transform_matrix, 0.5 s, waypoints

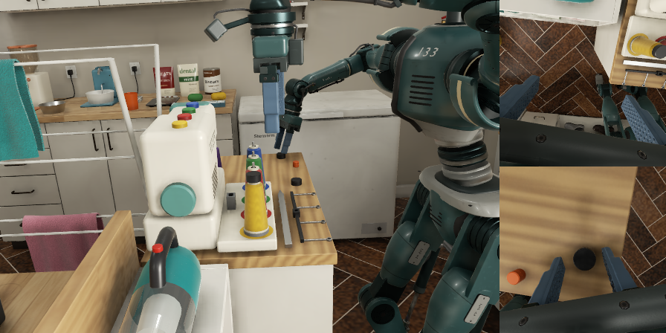R 350 -452 37, 30 6 -95, 21 -98 0, 50. L 501 306 328, 0 0 -100, -26 -96 0, 110. Base. Camera 618 960 480, -10 -94 -33, -99 13 -5
right matrix: 0.930 0.213 0.300 0.350 0.203 -0.977 0.064 -0.452 0.307 0.002 -0.952 0.037; gripper: 0.050
left matrix: 0.965 -0.262 -0.003 0.501 -0.262 -0.965 0.003 0.306 -0.003 -0.002 -1.000 0.328; gripper: 0.110
base: 0.000 0.000 0.000

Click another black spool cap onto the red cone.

right matrix: 0.930 0.207 0.302 0.350 0.200 -0.978 0.057 -0.452 0.308 0.007 -0.951 0.015; gripper: 0.008
left matrix: 0.967 -0.254 -0.002 0.501 -0.254 -0.967 0.002 0.306 -0.002 -0.002 -1.000 0.327
